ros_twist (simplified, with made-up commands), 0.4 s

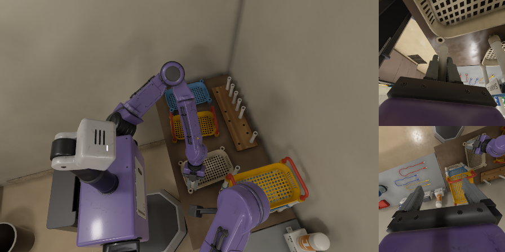R 390 -167 1398, 0 0 -100, 0 100 0, 94. L 324 42 955, -16 -47 -87, 94 -34 1, 21. Base. Camera 292 -225 2051, 5 47 -88, 99 -15 -2

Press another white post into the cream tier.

right_twist: {linear: {x: 0.000, y: 0.000, z: 0.000}, angular: {x: 0.00, y: 0.00, z: 0.00}}
right_gripper: {position: 0.094}
left_twist: {linear: {x: -0.015, y: -0.013, z: 0.001}, angular: {x: 0.00, y: 0.02, z: -0.05}}
left_gripper: {position: 0.000}
cmd_vel: {linear: {x: 0.000, y: 0.000}, angular: {z: 0.000}}
